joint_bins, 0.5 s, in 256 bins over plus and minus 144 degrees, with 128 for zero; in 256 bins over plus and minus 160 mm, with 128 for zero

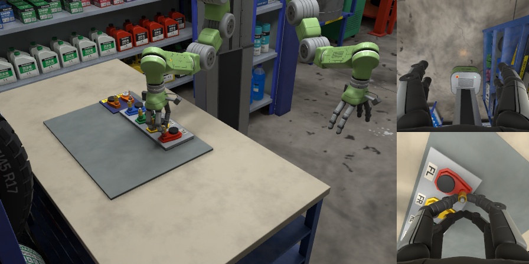R joints 62 -21 70 65 117 151 105, 264 -538 77, 0 0 -100, 64 -77 0, 10, tips 18 -13 146, 18 13 146, -18 6 144, -18 -5 143. L joints -15 43 -6 77 118 150 -137, 601 57 76, 0 0 -100, 0 -100 0, 126, tips 18 74 147, 18 -74 147, -18 -74 147, -18 74 147. Torso joints 751. Base. Camera 1335 -1005 826, -72 42 -55, 51 86 -1

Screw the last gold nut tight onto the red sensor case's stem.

127 126 126 134 124 133 172 0 128 128 128 128 128 128 128 128 128 128 128 128 128 128 128 128 128 128 128 255 128 128 128 128 128 128 128 128 128 128 128 128 127 128 128 128
